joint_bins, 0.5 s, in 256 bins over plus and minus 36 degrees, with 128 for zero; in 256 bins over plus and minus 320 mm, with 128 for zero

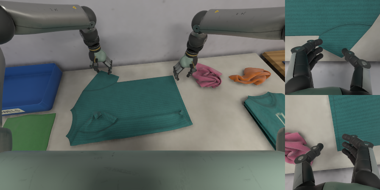R joints 105 29 -124 78 -68 20 45, 603 -249 109, -6 0 -100, -6 100 1, 51, tips 0 -35 145, 23 34 147, 0 34 146, -23 34 147. L joints 105 23 -129 70 -65 26 50, 640 243 116, -4 0 -100, -6 100 0, 52, tips 0 35 145, 23 -34 146, 0 -34 146, -23 -34 147. Torso joints 739. Base. Head 0 58. Camera 125 -1 651, 53 0 -85, 0 -100 0

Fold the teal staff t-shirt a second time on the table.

107 89 122 71 141 140 114 98 128 126 128 128 128 128 128 128 128 128 128 128 95 114 135 55 126 131 90 99 128 130 128 128 128 128 128 128 128 128 128 128 130 128 128 128 128 128
